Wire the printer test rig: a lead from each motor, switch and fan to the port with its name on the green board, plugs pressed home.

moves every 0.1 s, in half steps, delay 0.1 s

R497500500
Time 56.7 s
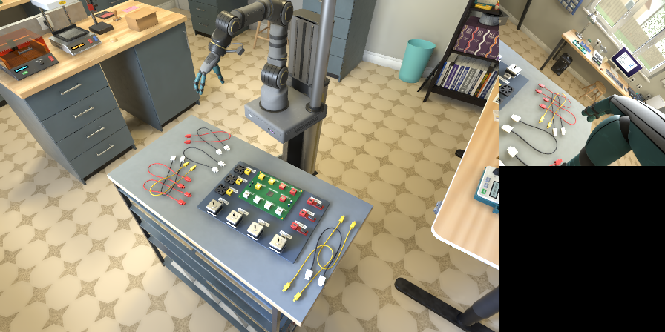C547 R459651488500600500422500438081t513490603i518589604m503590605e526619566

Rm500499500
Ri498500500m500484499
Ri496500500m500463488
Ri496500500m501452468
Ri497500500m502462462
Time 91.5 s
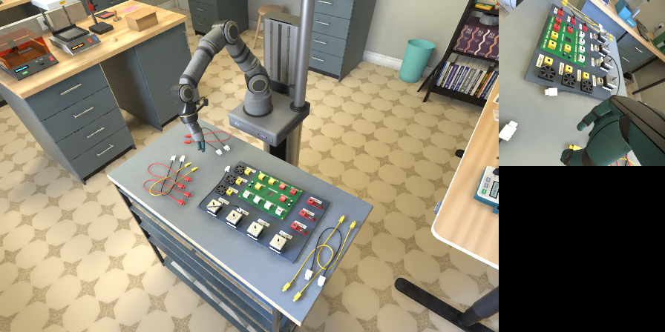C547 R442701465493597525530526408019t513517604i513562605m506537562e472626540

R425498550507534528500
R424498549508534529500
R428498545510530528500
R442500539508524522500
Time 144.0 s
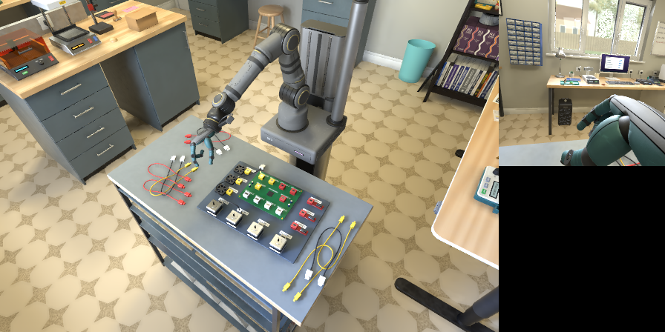C547 R454683423514573433409483462021t512516605i513562606m505537562e525621509

R527520514514454504500e490506488
R528518513513454503500
R527518514511454504500
R527518514510456502500
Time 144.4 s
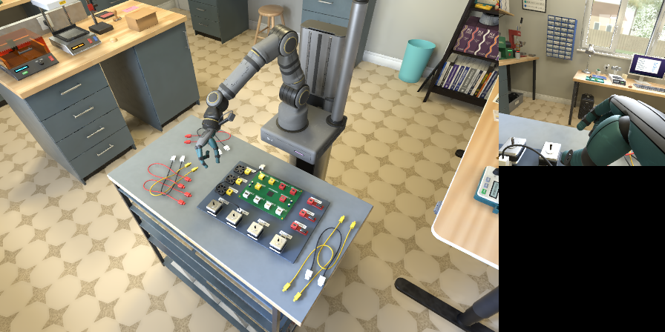C547 R460687426529579446423485437021t512516605i513562606m505537562e524622508

R526518513508454504500
R526518513508454504500
R528518513507454505500
R528518513505454503500
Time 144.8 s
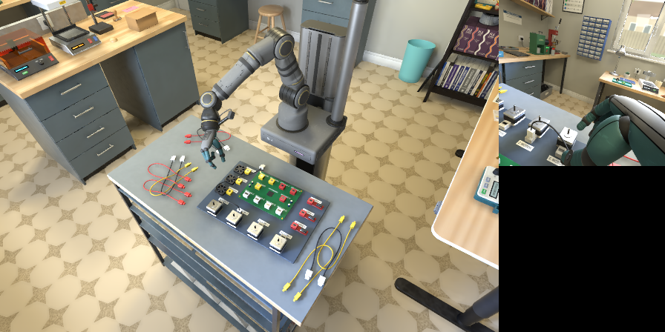C547 R465690429540582460444488418021t512516605i513562606m505537562e520623506

R528518513506454501500
R528518513506454501500
R530518512506454501500
R530518512503454500500
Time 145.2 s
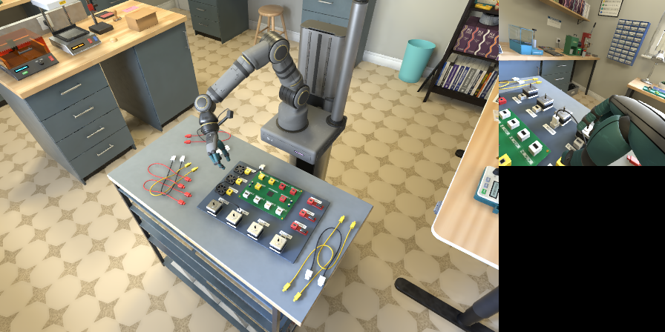C547 R471694432549585478473490404021t512516605i513562606m505537562e515626502

R528518513503454497500
R528518513503454497500
R528518513505454496500
R530518512505454496500
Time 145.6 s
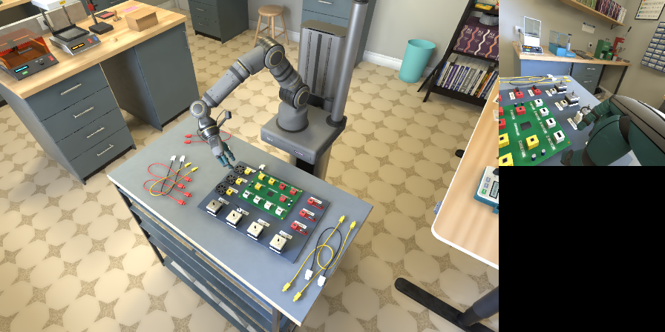C547 R476697434553585492497492400021t512516605i513562606m505537562e511629500

R530520512503454495500
R529520510503454495500
R529518510505454493500
R530518512508454494500
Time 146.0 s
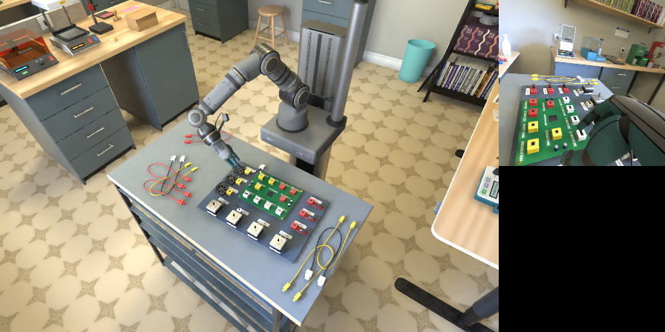C547 R482700437555583509525494403021t512516605i513562606m505537562e507633496

R530518512508454494500
R530520512508454494500
R532518511509456492500
R532518511509456492500
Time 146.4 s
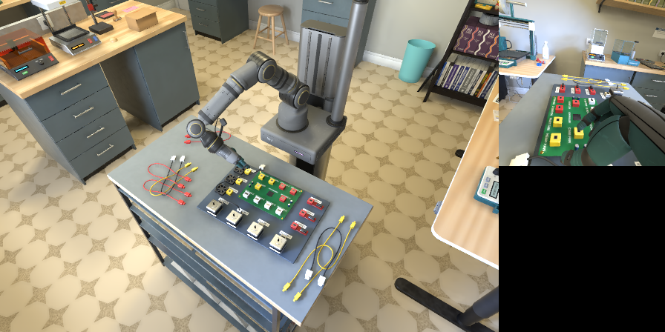C547 R487704440552580528551497414021t512516605i513562606m505537562e504638491

R533518512509456492500
R531520513511456494500
R530528515509460495500
R527534514507468497500
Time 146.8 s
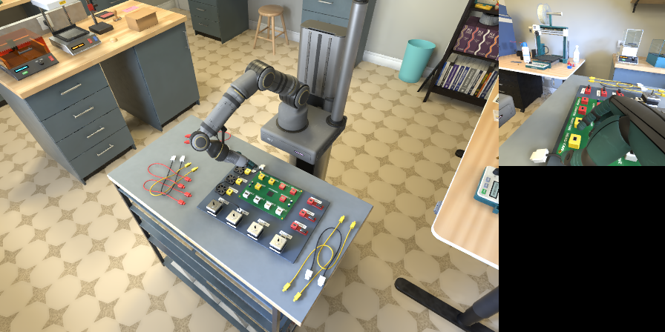C547 R492707442545576546572499431021t512516605i513562606m505537562e503642486

R521536514506478498500
R514534512
R506522508
hold
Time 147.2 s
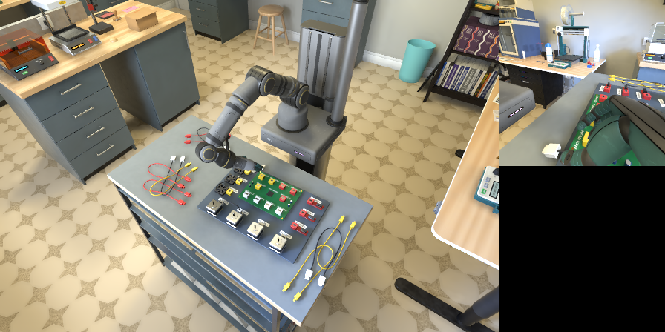C547 R496713445539573556582500443021t512516605i513562606m505537562e503645482

hold
R498500501
hold
R500500503
R503504507498498501500
R510508512496496501500
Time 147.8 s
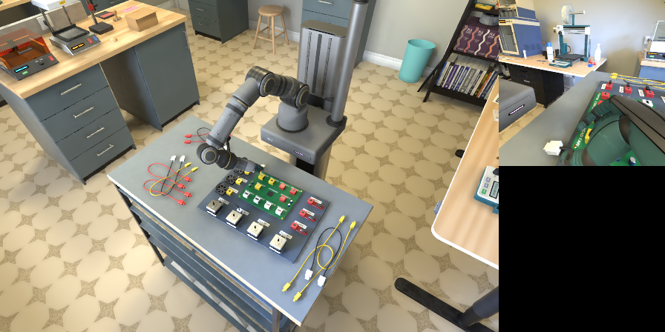C547 R497715446538573556582500443021t512516605i513562606m505537562e503645482

R518516522494492502500
R523522528493490503500
R521526529494490505500e518482503
R516528523495492504500
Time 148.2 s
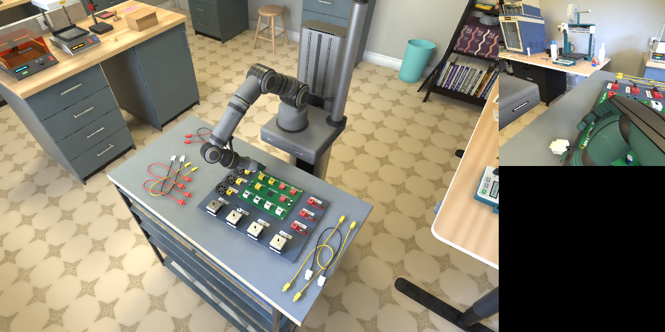C547 R499717449535575555585500447021t512516605i513562606m505537562e504643483

R510526515497496503500
R505524509
R501520504
R501514502
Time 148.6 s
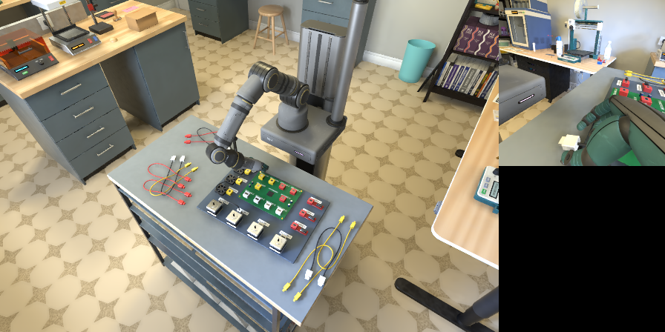C547 R501722452532577555586500449021t512516605i513562606m505537562e506642483

R500508500
hold
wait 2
Rt500507500i499495500
hold
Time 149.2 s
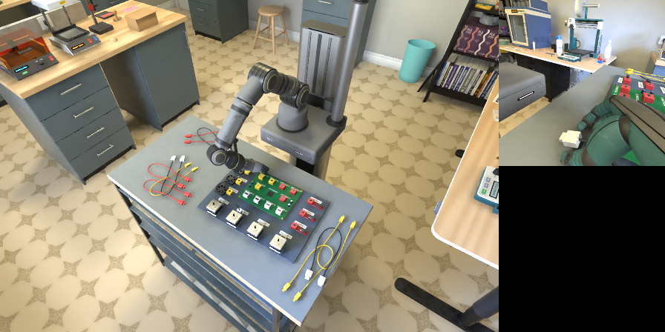C547 R502724452532577555586500449021t512516605i513562606m505537562e506642483

Ri499494500
Rt500506500i500494500
Rt500505500i501494500
Rt500506500i501493500
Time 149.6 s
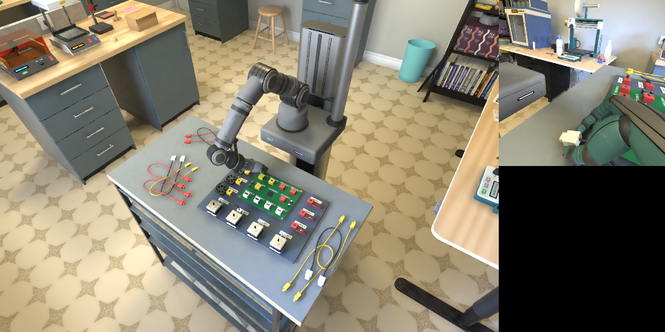C547 R502724452532577555586500449010t513524605i512555606m505537562e506642483

Rt500506500i501493500
Rt500505498i500495498
Rt500510496i501491496m500500498
Rt501515494i502486494m500500497
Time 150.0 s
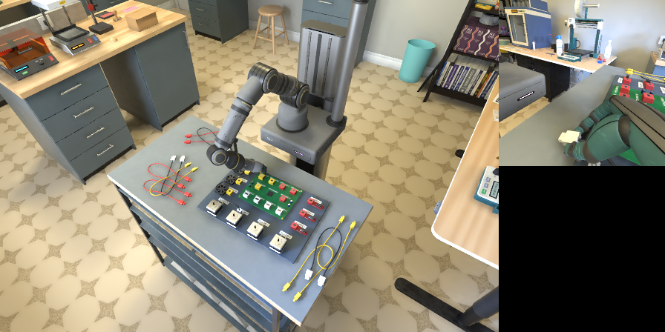C547 R502724452532577555586500449006t513526605i513552606m505537562e506642483

R498494501
R498488501t501510497i501491497m500500497
R497472497t501506499i501494499m500500497
R494458487
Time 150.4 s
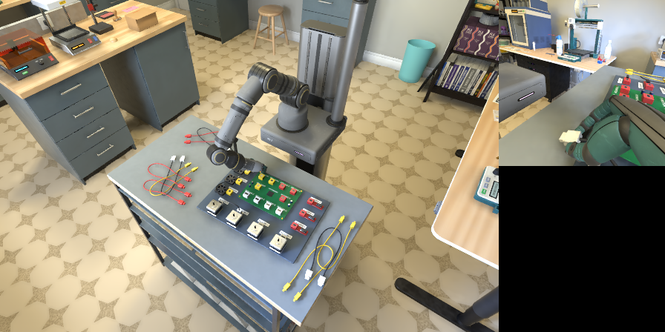C547 R502723452532577555586500449005t513527604i513552605m505537559e506642483

R492448481m500500497
R491450476i501493498
R493462482
R495478491
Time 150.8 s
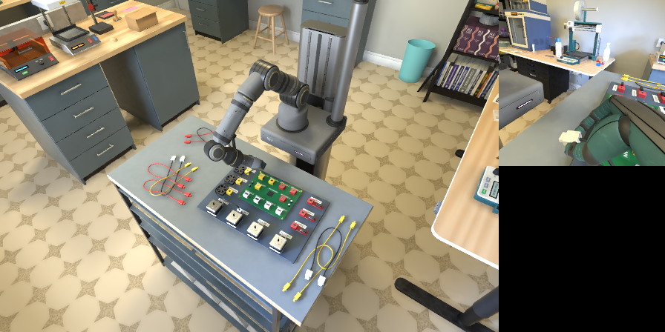C547 R500714449532578554586500449006t513526605i513552606m506537556e507640484

R497492497
hold
hold
hold
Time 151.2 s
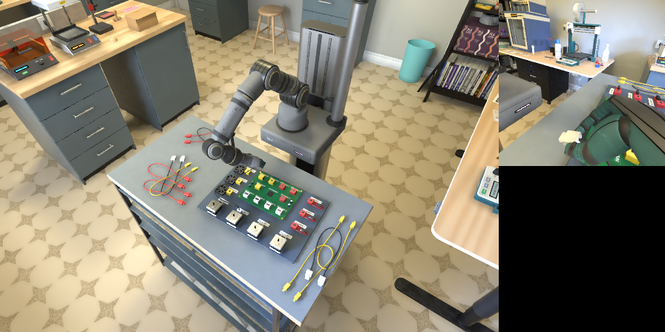C547 R500713448532577555586500449006t513526605i513552606m506537556e507640484

R497486497494500502500
R494474489485500507500
R491456479474502513500
R489448473467502519500
R485452469462502523500
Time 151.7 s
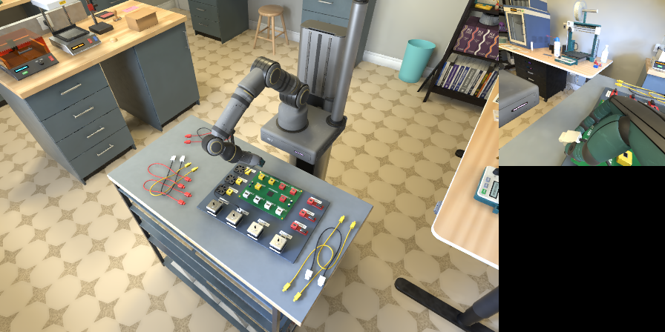C547 R499709446529582549586499449006t513526605i513552606m506537556e508638486

R484464467459502523500
R485478466459502523500
R485484466459502523500
R486488467459502525500
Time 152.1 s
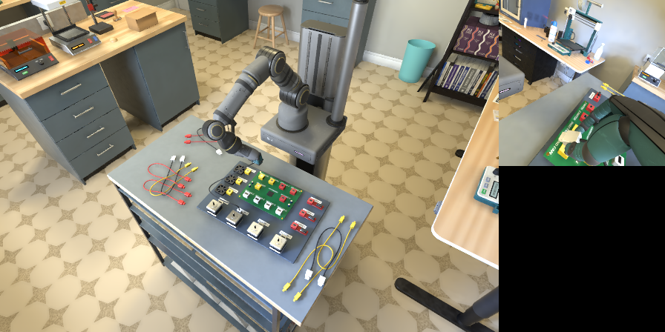C547 R496703439518595527586499448006t513526605i513552606m506537556e513631492

R484490467458504524500
R484490467458504524500
R484492467459504523500
R486492467460502524500
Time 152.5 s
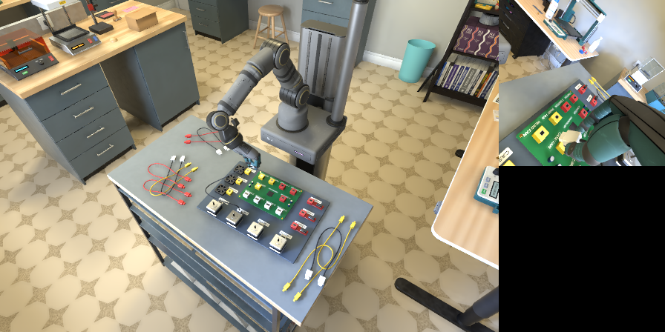C547 R493701432502600498585498447006t513526605i513552606m506537556e518626498

R486492467459502525500
R486492467459504525500t501508498m500500499
R484496467459504525500
R485504466460504524500
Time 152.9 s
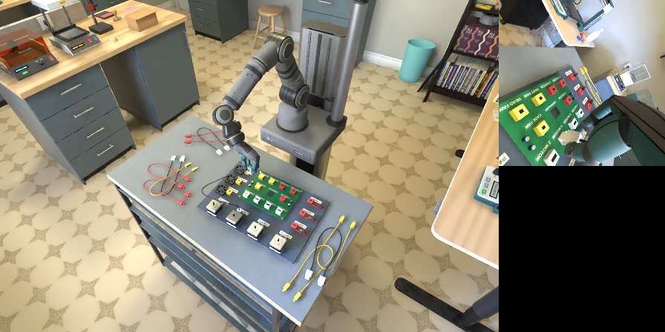C547 R491700426488597477584497447006t513526605i513552606m506537555e520624502

R485514469462502523500t500507498i501494498
R489530473469502519500t500508498i501493498
R491544482477502513500t500509497i501492497
R495548491488502507500t501510497i502490497m500501499
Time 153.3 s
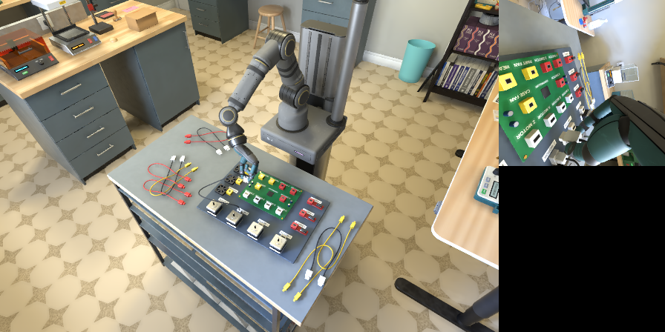C547 R488702419475586456584497446006t513526605i513552605m506537555e521623504

R497542497t500509497i501492497m500501498
R500524500t501506498i501494498m500500499
hold
Rm500499501
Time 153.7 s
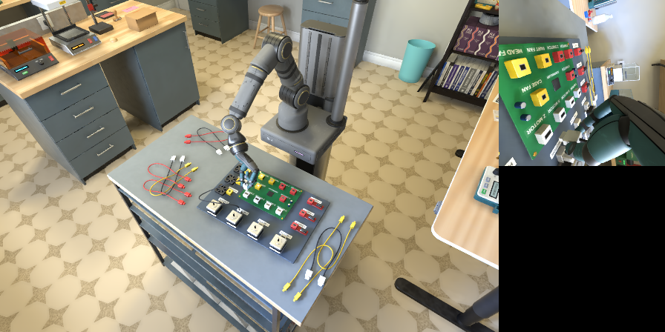C547 R487709418472583452584496445006t513526604i513552605m506538553e519625502

Ri501494499
hold
hold
hold
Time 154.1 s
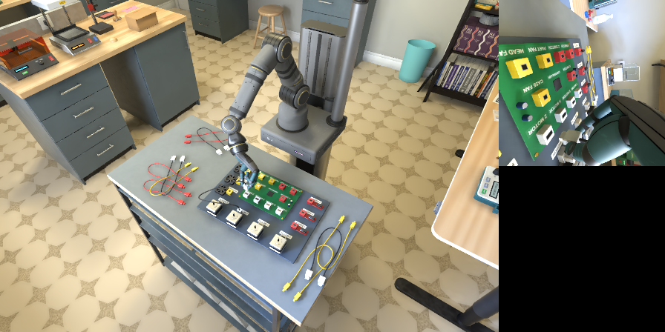C547 R487709418472583452584496445006t513526604i513553605m506537554e518625502

R500504500498502501500
R499510498497506503500
R499516498497508503500
R499520498497510503500
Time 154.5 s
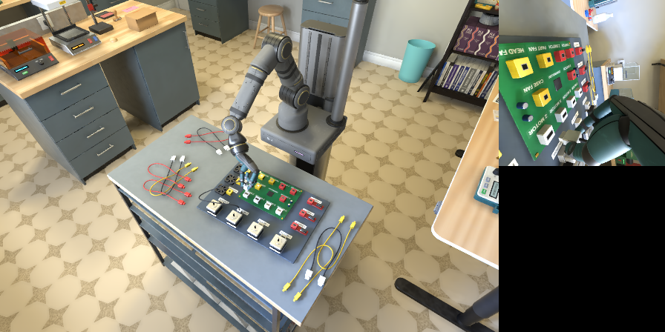C547 R487710418470582451583497444006t513526604i513553606m506537554e518625502

R498520501
R498518501498504501500
R498512501
R500510500
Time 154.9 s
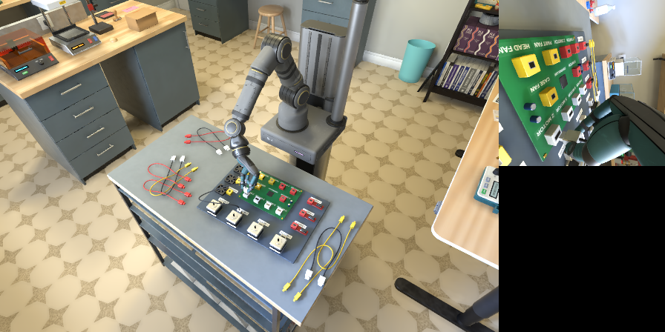C547 R487713418468581452580497441006t513526604i513553606m506537554e518625501

R500508500
hold
hold
Rt500507498i501491497
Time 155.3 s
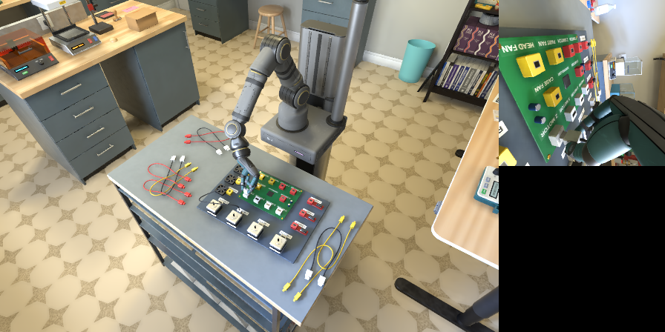C547 R487715418467581451580497441006t513526604i513553606m506537554e517626501

Rt500509498i501490497m500501500
Rt501510497i502489496m500501499
Rt501512497i502488496
Rt502515495i503485495
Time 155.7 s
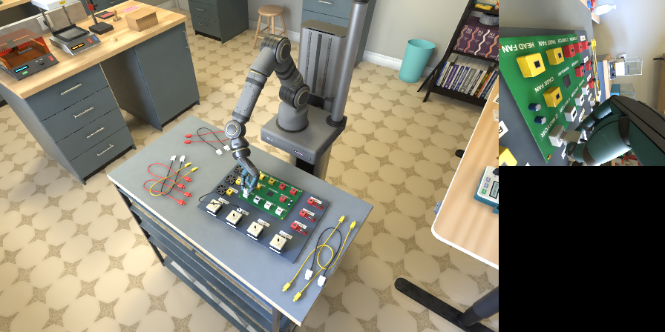C547 R487715418467581451580497441006t512526604i513552605m506537554e517626501

R500502500500502500500t503521492i504480492
R500504500499504498500i504479492
R498504501497504497500i501479491
R496506501497504497500t505519493i496478490
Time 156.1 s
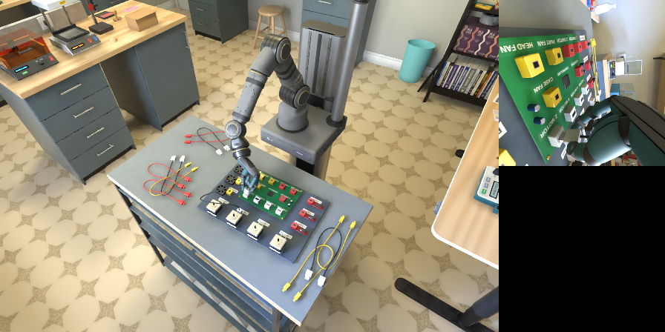C547 R487715418467581451580496440003t511529604i521551606m506538553e517625501

Rt507517494i504482493
Rt506519493i504480492
Rt505521492i504479491
hold
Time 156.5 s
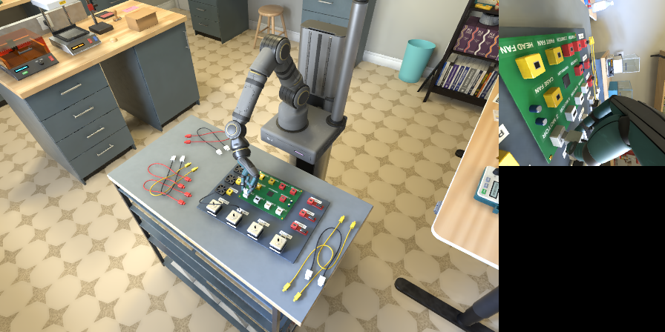C547 R487715418467581451579494438005t513527604i514552605m506538553e517626501

hold
hold
R500502500499504498500
R500504500496508495500
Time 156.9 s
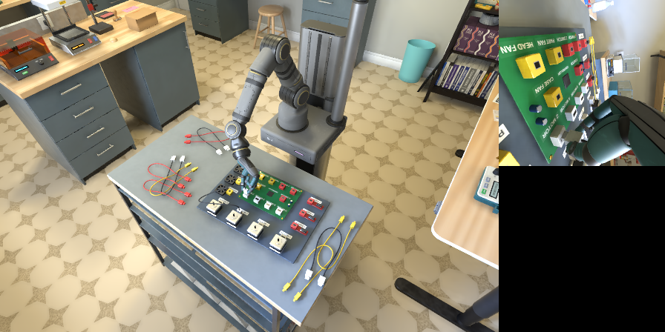C547 R487715418467581451579494438005t512527604i513552605m506538553e517626501

R500506500495510494500
R498510501495510491500
R500520503498508491500e465508518
R498512501497508493500e441514542
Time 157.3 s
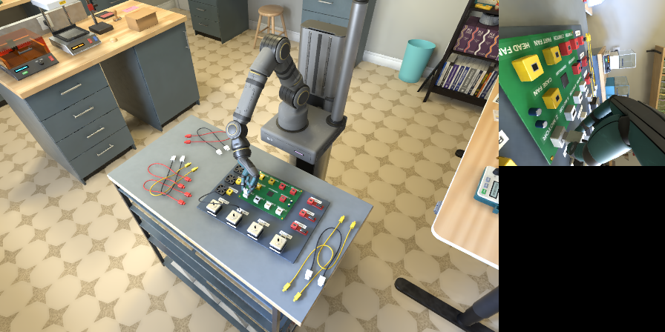C547 R487715418467581451575491435005t511528604i513552605m506538553e517626501

R496504498e445512547
Rt508520492
R497500497498500501500
R499500498
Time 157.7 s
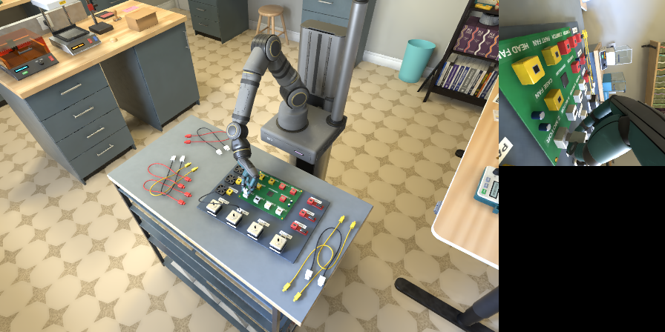C547 R487717418468581451572487432005t512527604i513552605m506538553e509627507

hold
hold
hold
hold
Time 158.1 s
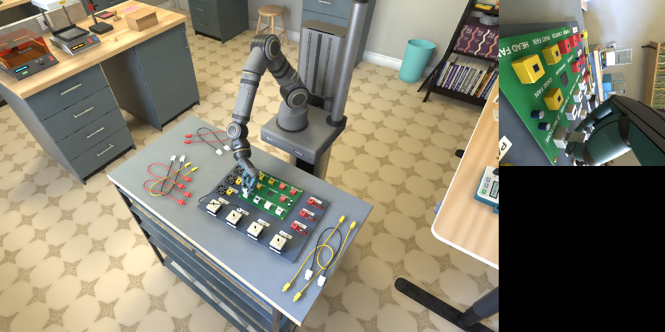C547 R487716418468581450573487433005t513527604i513551605m506538553e509627508

R499502498501496502500
R499502498504492505500
R499502498506490508500
R499500498508490507500
R499500498508488507500
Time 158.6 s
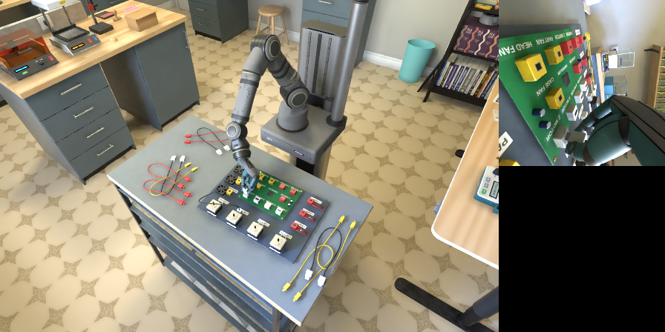C547 R487717418468581450575490435005t513527604i513551605m506538553e509627507

R499502498508488507500
R499502498505492506500
hold
hold
